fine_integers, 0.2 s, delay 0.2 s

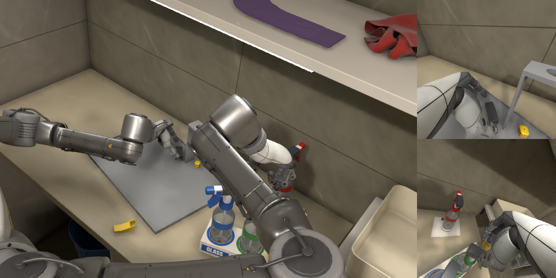R 657 -192 272, 0 0 -100, 86 -50 0, 34, tips 15 26 134, 26 76 136, 6 76 136, -11 43 71. L 732 232 50, 48 -33 -82, -54 -84 2, 42, tips 12 -11 134, 16 -91 136, 7 -47 80, -11 -43 71. Base. Camera 29 -606 976, 55 55 -63, 76 -65 10
65718,-19203,27217,27197,15660,-33,3373,1452,2593,13402,2580,7585,13564,643,7587,13553,-1099,4331,7109,73213,23198,4961,27141,-7875,8549,4205,1204,-1079,13417,1617,-9140,13570,694,-4669,7978,-1068,-4347,7121,0,0,0

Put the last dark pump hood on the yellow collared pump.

65695,-19208,27233,27192,15660,-36,3382,1470,2602,13404,2576,7566,13565,639,7585,13551,-1101,4330,7119,73855,22695,3014,27075,-7856,8656,4196,1225,-1129,13418,1622,-9073,13570,693,-4663,7979,-1068,-4342,7103,-9,1,2
